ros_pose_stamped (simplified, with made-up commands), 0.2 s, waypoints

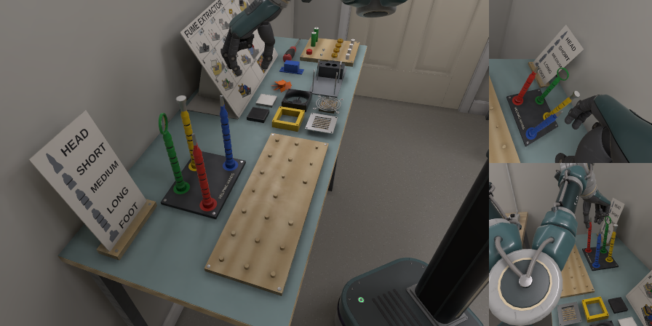R 395 -362 1105, 1 -1 -100, 99 -17 1, 45, tips 15 17 124, 24 77 125, 6 77 125, -10 40 65, -22 39 58. Base. Camera 639 293 1487, -22 -69 -69, -93 36 -7
pose: {position: {x: 0.3949, y: -0.3616, z: 1.1045}, orientation: {x: 0.765, y: 0.644, z: 0.000, w: 0.006}}
gripper: {position: 0.0448}
thumb: {thumb_x: 0.0146, thumb_y: 0.0174, thumb_z: 0.1242}
index: {index_x: 0.0238, index_y: 0.0773, index_z: 0.1254}
middle: {middle_x: 0.0060, middle_y: 0.0773, middle_z: 0.1253}
ring: {ring_x: -0.0101, ring_y: 0.0402, ring_z: 0.0652}
little: {little_x: -0.0216, little_y: 0.0393, little_z: 0.0583}
base: {forward: 0.0000, left: 0.0000, turn_left: 0.000}

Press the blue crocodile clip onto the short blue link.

pose: {position: {x: 0.3351, y: -0.3634, z: 1.0951}, orientation: {x: 0.723, y: 0.691, z: -0.001, w: 0.004}}
gripper: {position: 0.0603}
thumb: {thumb_x: 0.0147, thumb_y: 0.0089, thumb_z: 0.1242}
index: {index_x: 0.0238, index_y: 0.0836, index_z: 0.1252}
middle: {middle_x: 0.0060, middle_y: 0.0848, middle_z: 0.1250}
ring: {ring_x: -0.0102, ring_y: 0.0407, ring_z: 0.0652}
little: {little_x: -0.0211, little_y: 0.0390, little_z: 0.0593}
base: {forward: 0.0001, left: 0.0000, turn_left: 0.001}
